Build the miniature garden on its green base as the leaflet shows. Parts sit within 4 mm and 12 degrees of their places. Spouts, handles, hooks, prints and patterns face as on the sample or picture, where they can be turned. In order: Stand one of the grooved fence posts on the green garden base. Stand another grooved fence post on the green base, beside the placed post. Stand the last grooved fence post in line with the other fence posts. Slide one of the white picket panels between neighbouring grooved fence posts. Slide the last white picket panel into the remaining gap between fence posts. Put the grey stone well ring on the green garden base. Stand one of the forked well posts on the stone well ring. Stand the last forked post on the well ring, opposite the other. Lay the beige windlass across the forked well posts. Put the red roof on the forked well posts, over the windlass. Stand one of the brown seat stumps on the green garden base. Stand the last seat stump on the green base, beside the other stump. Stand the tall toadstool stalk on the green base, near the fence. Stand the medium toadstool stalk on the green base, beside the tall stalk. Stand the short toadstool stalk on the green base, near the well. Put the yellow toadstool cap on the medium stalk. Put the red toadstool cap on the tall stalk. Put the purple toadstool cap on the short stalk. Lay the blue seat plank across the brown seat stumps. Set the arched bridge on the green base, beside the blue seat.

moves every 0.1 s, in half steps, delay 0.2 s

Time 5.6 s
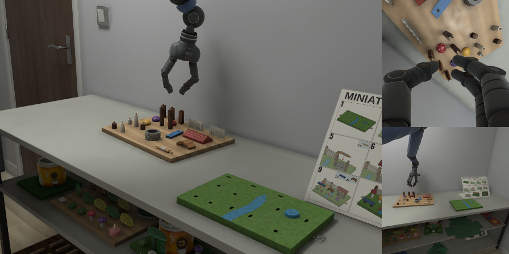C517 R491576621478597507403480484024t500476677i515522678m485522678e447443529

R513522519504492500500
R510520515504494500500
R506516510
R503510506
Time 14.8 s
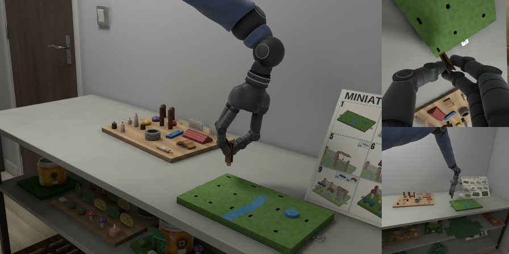C517 R532589505471596504407473474000t500489676i515517678m485503675e448452498

hold
R497496501
hold
hold
R496496500
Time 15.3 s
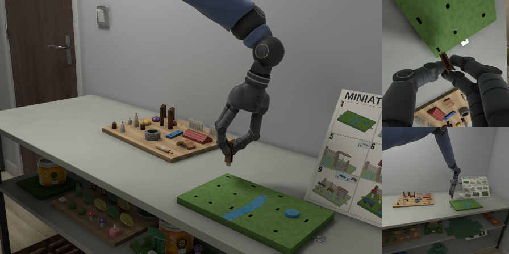C517 R532589505471596504407473474000t500489676i515517678m485503675e448452498

R496500500
R497508501503502499500
R500518500
R500526500502500497500
R499524502502500497500
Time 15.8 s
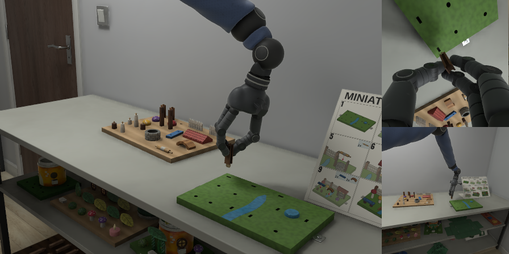C517 R532591505471596505407473475000t500489676i515517678m485503675e448454496

R497518501
R497510498
R496508500
R497506501
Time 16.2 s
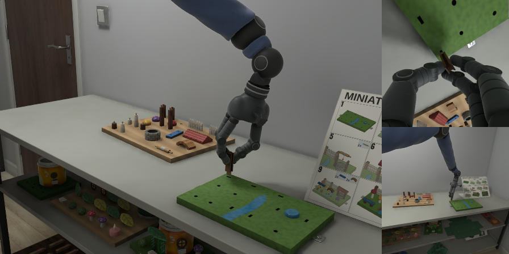C517 R532596506472596506407474474000t500489676i515517678m485503675e449457494

R498504499
R498502499
hold
hold
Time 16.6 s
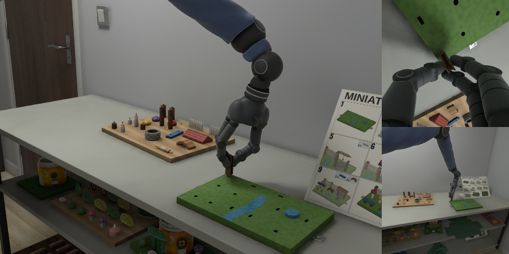C517 R532598506472596506407475474000t500489676i515517678m485503675e450458494

hold
R496500500t500514494i500482493m500493497
R496502500t500518491i500479491m500490495
R496506500
R496506500t500518491i500478491
R496508500
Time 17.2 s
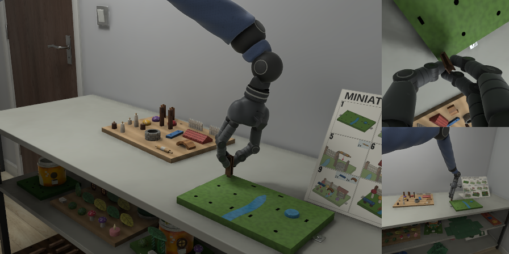C517 R532598506472596506407475474000t500490676i515517677m485501674e450458494

R496508500
R494510499
R494510499
hold
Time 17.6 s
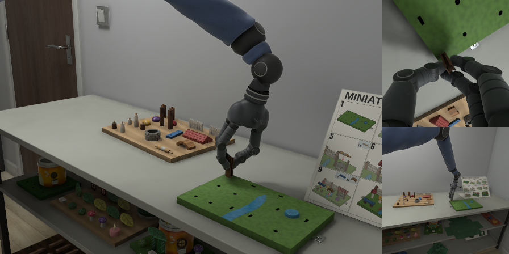C517 R532599506472596506407475474000t500490675i515517677m485501674e450459494

R496506500
hold
hold
R496502500
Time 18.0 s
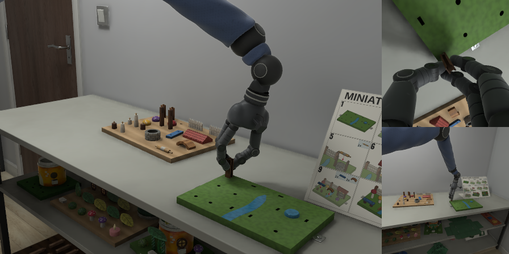C517 R533600506472596505407475475000t500490675i515517677m485501674e450460494

R496498500t500513494i500483493m500494497
R496498500t500504498i500494498m500498499
Rt500499500i500501500m500501500
Rt500498500i500502500m500502500
Rt500497500i500503500m500503500
R496496500t500496500i500503500m500504500
Rt500489500i500508500m500514502
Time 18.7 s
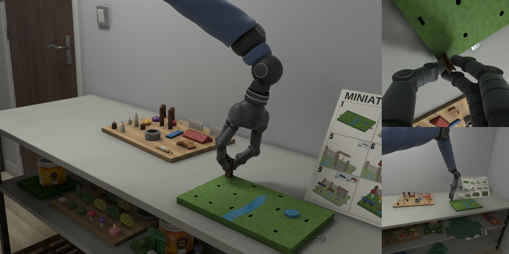C517 R533600506472596506407475474000t500488676i515520678m485502674e450460494

Rt500490501i500507500m500515503
R496496500i500503500m500514503
Ri500497500
Ri500495500m500504501
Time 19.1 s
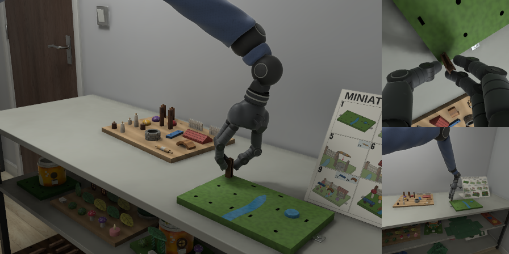C517 R532600506472596506407475474020t500479676i515526678m485515676e450459494

hold
hold
Rm500501500
hold
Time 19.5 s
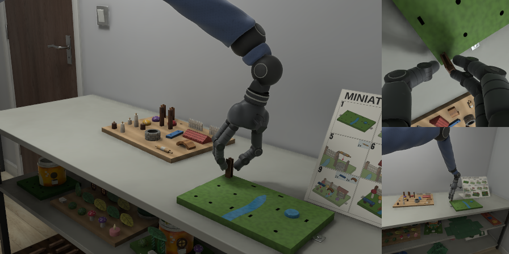C517 R532600506472596506407475474022t500477676i515522678m485521678e450459494

R496494500t500499500i500501500m500502500
R495480502
R495464504500502500500
R492444514498506499500
R485432526497512498500
R477428549495520497500
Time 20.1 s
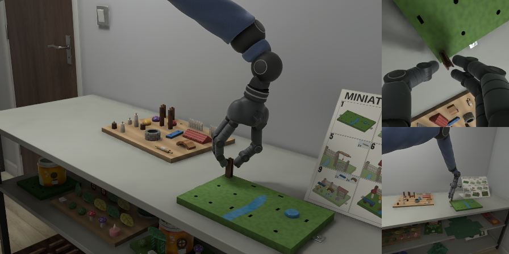C517 R532595506472596506406474476024t500476677i515523678m485522678e448455494

R468432569492528498500
R464442581492532498500
R462454584492534498500
R460466583492536498500
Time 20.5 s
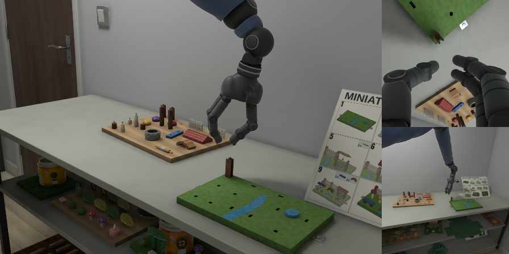C517 R527581518476597506403476493024t500476677i515523678m485522678e442445491

R460472583492536498500
R462478584493536496500
R461480586495536497500
R459484585495536497500
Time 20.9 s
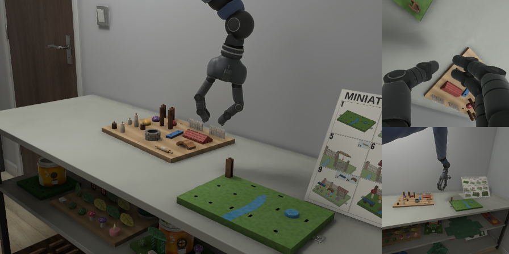C517 R519575536480598505404480521024t500476677i515523678m485522678e440443487

R462486584495536497500
R462488584496536495500
R460492583497536496500
R460492583497536496500
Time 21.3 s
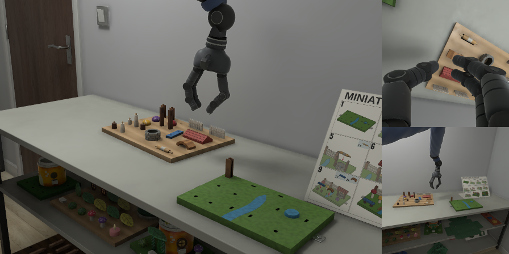C517 R512572555485599505413485547024t500476677i515523678m485522678e441446486

R462494584497536498500
R461496586497536496500
R460498583497538496500
R459496580499538497500
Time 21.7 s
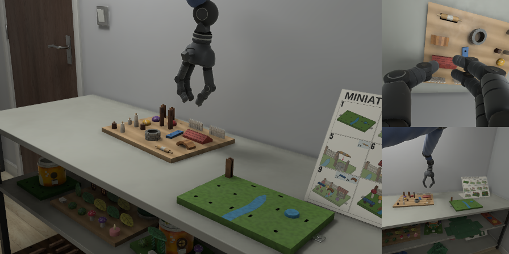C517 R504571574490599506428489569024t500476677i515523678m485522678e444449489

R460496583499536497500
R462498584500536496500
R462500584500536496500
R460502583500536496500
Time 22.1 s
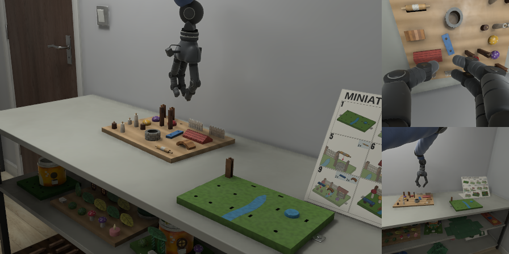C517 R496572592495600506450493586024t500476677i515523678m485523678e447451497

R460502583502538497500
R461504581502538497500
R463506582502536497500
R462510584502536497500
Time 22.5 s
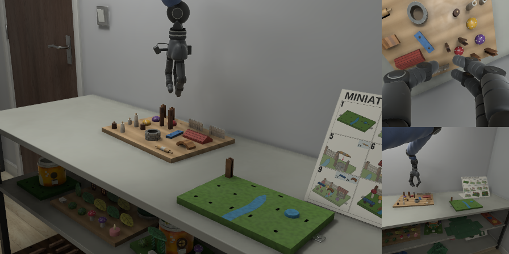C517 R488573610500600506475494597024t500476677i515523678m485523678e449450510

R462514584502536497500
R461520581505536496500
R462526580505536496500
R466532568504532497500
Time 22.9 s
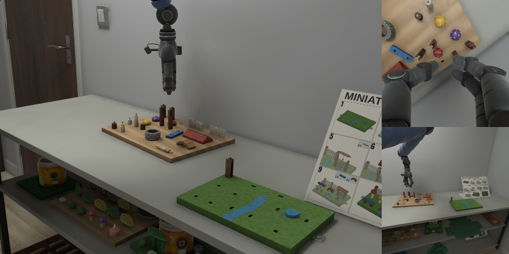C517 R481576629505600505502495600024t500476677i515523678m485523678e450449527

R472536558504526497500
R481536538504516497500
R488532521504510497500
R494522510
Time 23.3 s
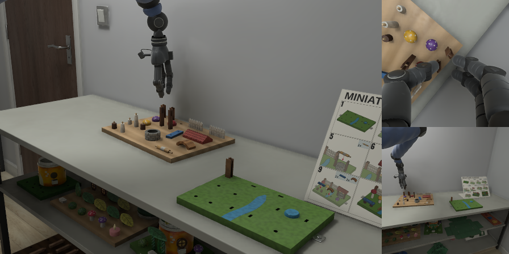C517 R475585643509599506524493597024t500476677i515523678m485523678e451451541

R496516503
hold
hold
hold
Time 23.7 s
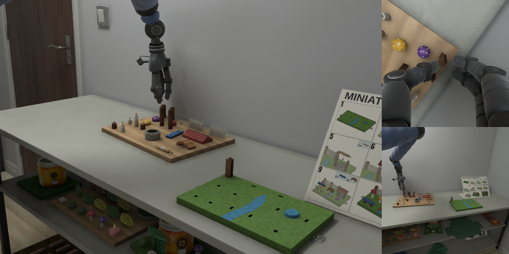C517 R474590646510599506526491596024t500476677i515523678m485523678e452453543

hold
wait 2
R499498497
hold
R497496498
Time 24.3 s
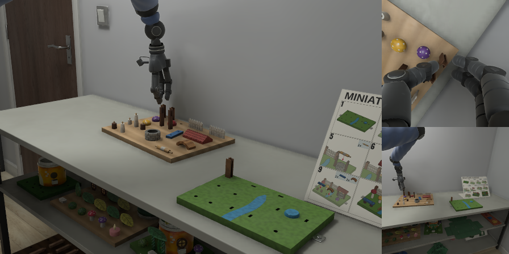C517 R474590646509599507526491596024t500476677i515523678m485523678e452453543

hold
R497498501
R497506501
R497518498
R497528498501500503500
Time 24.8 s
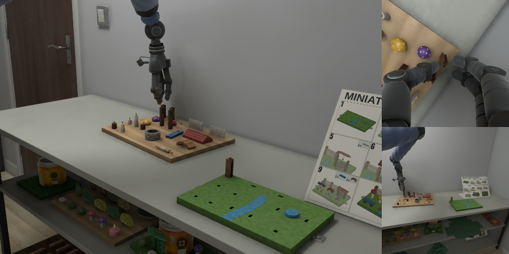C517 R474590646510599507526491596024t500476677i515523678m485523678e452453543

R497534498
R497530498
R496522500
R496514500
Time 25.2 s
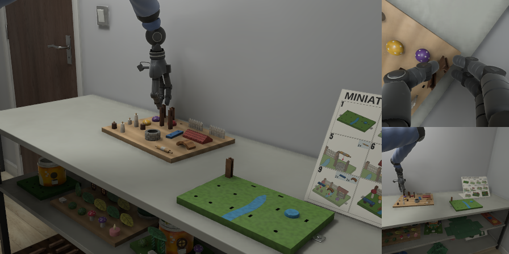C517 R474597645508599507526491596024t500476677i515523678m485523678e453457545

R498506499
hold
R497498498
Rt500504500i500496500m500497500
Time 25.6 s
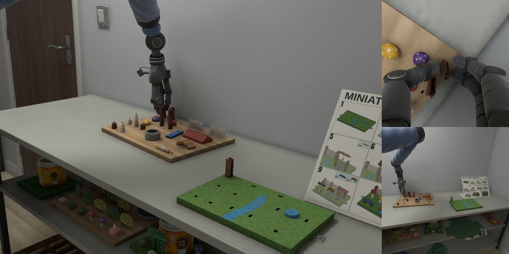C517 R474601645508599507526491596024t500476677i515523678m485523678e454458545

Rt500505500m500496500
Ri500496500m500496500
Rt500505500i500496500m500496500
Rt500505500i500496500m500496500
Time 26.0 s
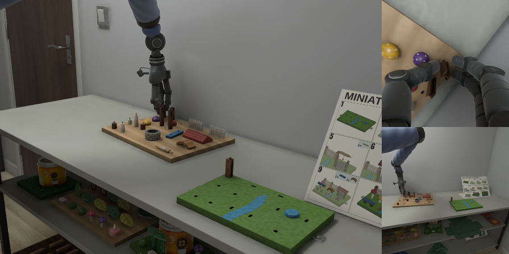C517 R474601645508599507526491596018t500480677i515520678m485520678e454458545

Rt500505500i500496500m500496500
Rt500505500i500495500m500496500
Rt500501500m500501500
Rt500499500i500495500
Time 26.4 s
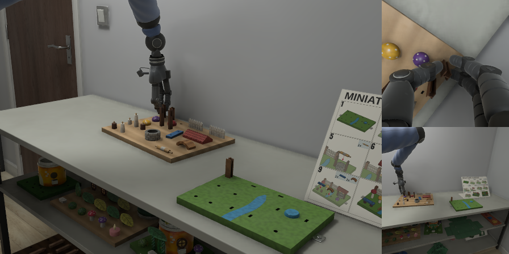C517 R474601645508599507526491596009t500485677i515516678m485516678e454458545

Ri500495500
Ri500495500m500499500
Rt500501500i500501500
Rt500506498i500498499m500496499
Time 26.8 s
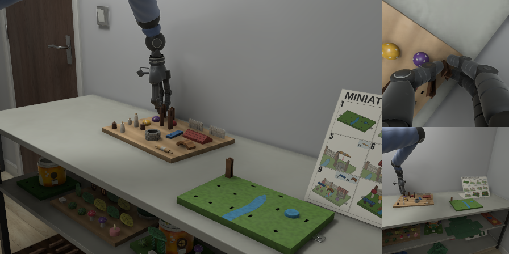C517 R474601645508599507526491596007t500484677i515510678m485517678e454458545

Rt500511496i500495497m500492497
R498496499t500513494i500491496m500490496
R498490499t500511495
R498482499m500489496
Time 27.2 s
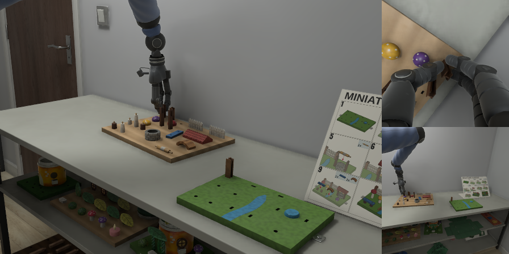C517 R474601645508599507526491596001t500488676i515507676m485517678e454458545

R497476501m500488496
R497472501
R498472499t500509497
R497478498
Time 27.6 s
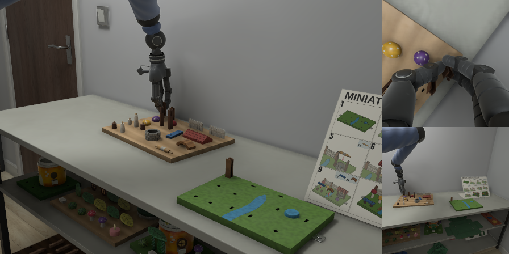C517 R474598646508599507526491596000t500489675i515503675m485517678e453456544

R497488498
R497494501
hold
hold
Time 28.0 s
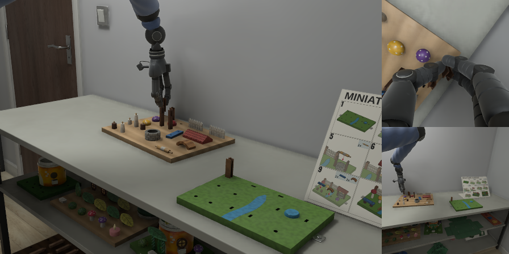C517 R474594645508599507526491596000t500489676i515503675m485517678e453455543

R497480496t500509496i500497499m500487495
R499462493
R506446481
R512438466
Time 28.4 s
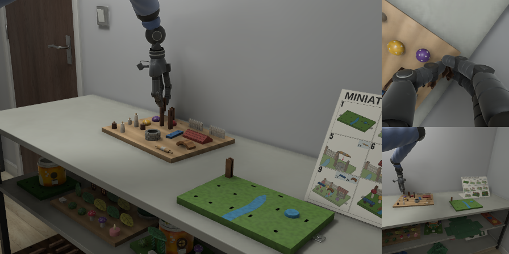C517 R474592645508599507526491596000t500489676i515503675m485517678e452454542

R521436445
R529440424500498500500
R535450412
R538460407499498497500
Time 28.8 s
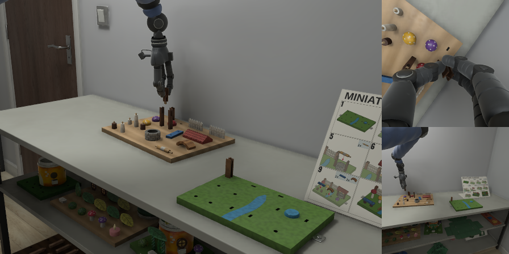C517 R478580636508599508526490596000t500489676i515502675m485517678e451451526

R539468405499496497500
R540474403
R540480403498498499500
R539484405498498499500
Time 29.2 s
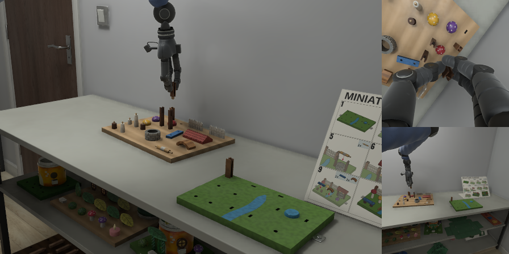C517 R487572616509599509524489597000t500489676i515502675m485517678e451455505

R536488410498498499500
R535490417498498499500
R532492422498498499500e489522446
R530492425498498499500e480486459
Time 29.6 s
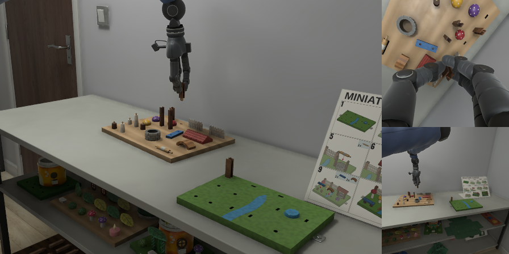C517 R495569596508599510522489597000t500489676i515502675m485517678e449463486

R530492425e468452471
R533492417498498499500e462440474
R537494406499498497500e466464463
R542494400499498497500
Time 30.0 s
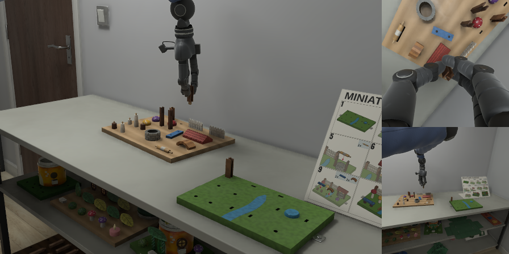C517 R503568580508599510521489597000t500489676i515502675m485517678e442456477

R543498398501496498500
R544498401
R541498402498498499500
R540498403498498499500
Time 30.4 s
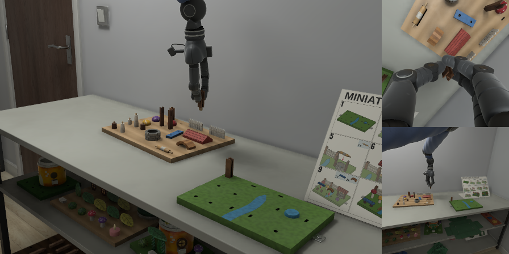C517 R512568559509599511518487597000t500489676i515502675m485517678e436453466

R539502402498498499500
R541504402499498497500
R542506400499498497500e487496486
R541510402501498498500
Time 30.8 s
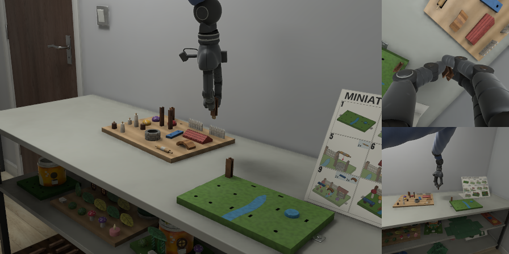C517 R522569537509599511517488598000t500489676i515502675m485517678e431451460

R539512402501498498500
R539516402499498497500m500486494
R540520403498496499500
R538528407
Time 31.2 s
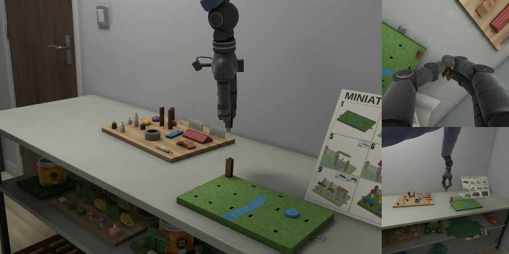C517 R531572516509599512515487598000t500489676i515502675m485517678e428451457

R536538410499498497500
R530546425
R523548442
R514546462
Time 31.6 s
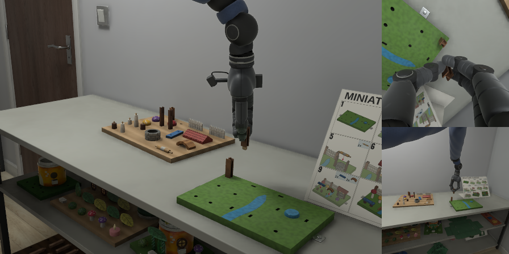C517 R540580496509599512513487598000t500489676i515502675m485516678e430456456

R505540480
R499530490
R500518496
R499508497
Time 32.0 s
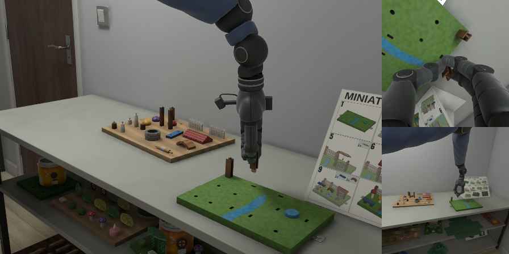C517 R543590489509599512513487598000t500489676i515502675m485516678e432461455

hold
hold
R496496500500498500500
hold
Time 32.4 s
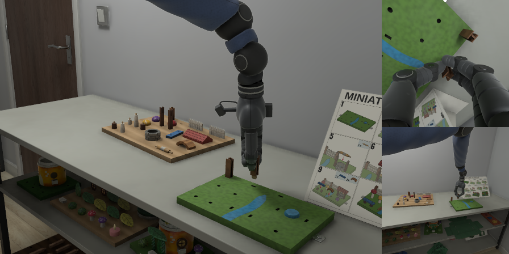C517 R543592489509599512513487598000t500489676i515502675m485516678e433462455

R498498499
R498506499499500502500
R498514499
R497518501
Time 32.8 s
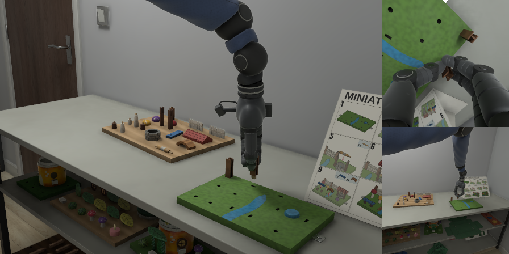C517 R543592489509599512512487598000t500489676i515502675m485516678e434463456

R497512501498500499500
R497506501
R497504501
R497506498
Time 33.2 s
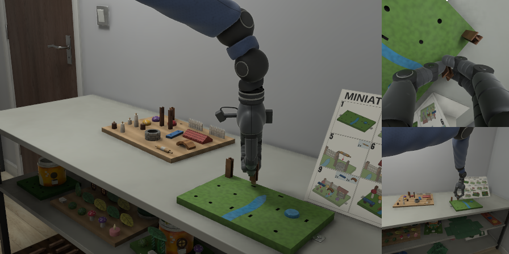C517 R543596489508599511512488599000t500489676i515502675m485516678e435465456

R497504498
hold
R497498501
hold
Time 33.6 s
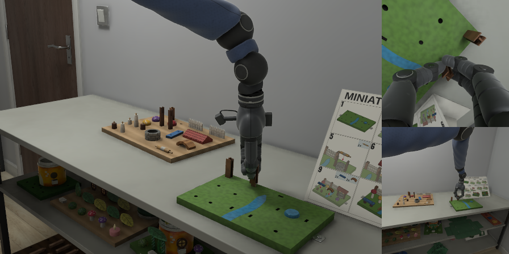C517 R543598489508599511512488599000t500489676i515502675m485516678e435465456

hold
R497500501t500511495i500496498m500484494
R497502501t500517492i500491496m500479492
R498506499t500518491i500490495m500478491
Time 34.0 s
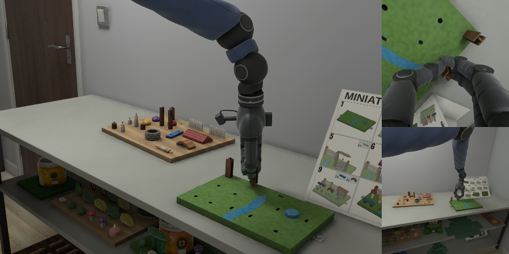C517 R543598489508599511512488599000t500489676i515502675m485516678e435466456

R497508498
R496508500
R497508501
R497510501
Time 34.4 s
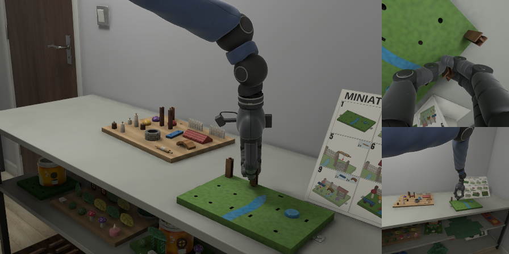C517 R543599489509599511512488599000t500490675i515500674m485516678e435466456

R497510501
R497508501
hold
hold
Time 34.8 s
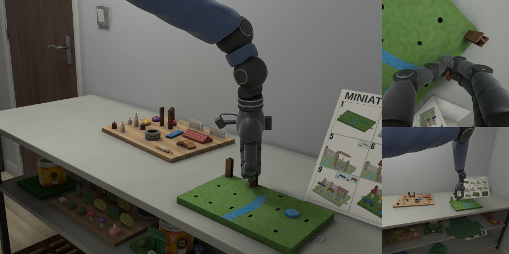C517 R543600489509599511512488599000t500490675i515500674m485516678e436467456

R496502500
R497498501t500513494i500494497m500483493
R497498501t500505498i500498499m500494498
Rt500499500i500501500m500501500
R496496500t500498500i500502500m500502500
Rt500497500i500503500m500503500
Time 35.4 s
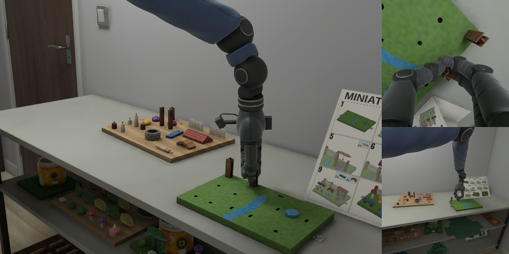C517 R543600489509599511512488599000t500489676i515501674m485517678e436467456

R498498499t500496500i500504500m500504500
Rt500490500i500515502m500508500
Rt500490501i500516503
Rt500493501i500514503m500502500
